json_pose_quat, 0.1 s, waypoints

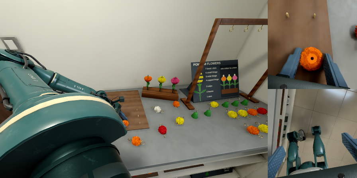R 388 -151 374, 0 0 -100, 0 -100 0, 110. L 261 422 22, 43 -38 -82, -66 -75 0, 42. Base. Head 55 32. Camera 81 73 497, 49 69 -54, 82 -58 0
{"right": {"position": [0.388, -0.151, 0.374], "rotation": [0.000, 1.000, 0.000, 0.000], "gripper": 0.110}, "left": {"position": [0.261, 0.422, 0.022], "rotation": [0.108, 0.890, -0.339, 0.284], "gripper": 0.042}, "base": [0.000, 0.000, 0.000], "head": [0.955, 0.565]}

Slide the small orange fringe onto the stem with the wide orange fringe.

{"right": {"position": [0.388, -0.151, 0.373]}, "left": {"position": [0.261, 0.422, 0.042], "rotation": [0.109, 0.890, -0.339, 0.285], "gripper": 0.040}, "head": [0.942, 0.560]}
